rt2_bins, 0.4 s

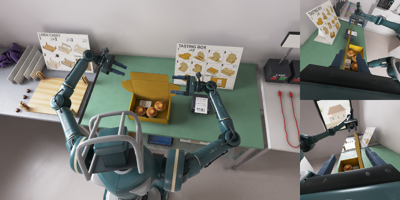R 525 -147 276, -2 100 0, 100 2 0, 91. L 551 150 329, -1 -87 -49, -100 -1 3, 40. Base. Camera -115 -219 1220, 48 17 -86, 18 -98 -9

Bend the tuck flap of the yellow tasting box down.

0 128 128 128 128 128 128 0 132 99 111 128 128 128 162 128 128 128
